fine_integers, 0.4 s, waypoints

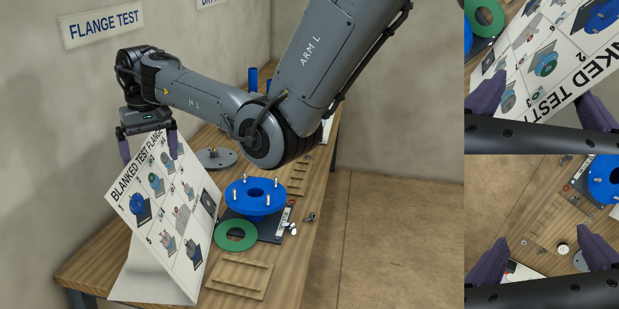R 561 -106 330, 0 0 -100, 0 100 0, 94. L 539 386 251, 0 0 -100, 0 100 0, 94. Base. Camera -209 562 636, 79 -40 -45, -46 -89 -3
56051,-10613,33048,-2,-31411,-3,9400,53872,38582,25117,49,31409,56,9400,0,0,0

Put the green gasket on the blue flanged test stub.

56021,-10640,33032,3,-31410,-8,9400,53778,38515,24988,-4,31418,0,9400,804,-1572,372
